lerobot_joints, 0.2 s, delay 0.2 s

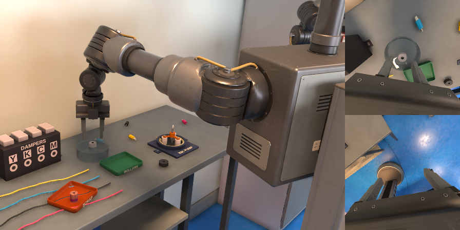R joints -34 142 25 126 -48 21 162, 427 -351 249, 0 0 -100, 0 -100 0, 110. L joints 96 21 -128 54 -63 25 109, 662 333 83, 0 0 -100, -31 -95 0, 48. Torso joints 788. Base. Camera -562 768 700, 79 -49 -38, -50 -86 8
{"right_j1.pos": -33.8, "right_j2.pos": 142.5, "right_j3.pos": 24.9, "right_j4.pos": 126.2, "right_j5.pos": -47.9, "right_j6.pos": 21.0, "right_j7.pos": 161.7, "right_grip.pos": 100, "left_j1.pos": 96.1, "left_j2.pos": 21.0, "left_j3.pos": -127.5, "left_j4.pos": 53.6, "left_j5.pos": -63.4, "left_j6.pos": 25.0, "left_j7.pos": 108.6, "left_grip.pos": 43, "t1.pos": 788.1, "forward.pos": 0.0, "left.pos": 0.0, "turn_left.pos": 0.0}

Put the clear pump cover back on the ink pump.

{"right_j1.pos": -33.9, "right_j2.pos": 142.5, "right_j3.pos": 24.9, "right_j4.pos": 126.2, "right_j5.pos": -47.9, "right_j6.pos": 21.0, "right_j7.pos": 161.7, "right_grip.pos": 100, "left_j1.pos": 95.2, "left_j2.pos": 20.8, "left_j3.pos": -127.5, "left_j4.pos": 52.9, "left_j5.pos": -62.8, "left_j6.pos": 24.6, "left_j7.pos": 108.5, "left_grip.pos": 43, "t1.pos": 788.1, "forward.pos": 0.0, "left.pos": 0.0, "turn_left.pos": 0.0}
